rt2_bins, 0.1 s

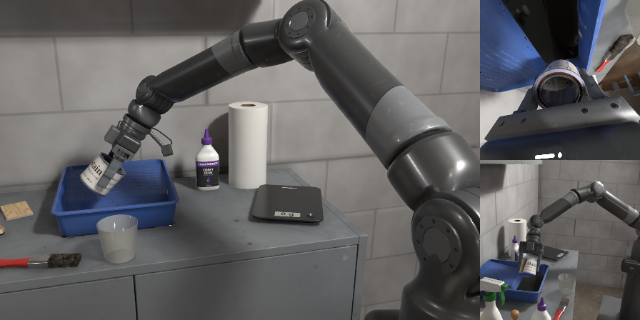R 634 -513 116, 56 13 -82, -23 97 -1, 73. Camera 356 489 472, -3 -95 -30, -100 4 0

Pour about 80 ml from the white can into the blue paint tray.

0 127 142 132 128 129 128 100
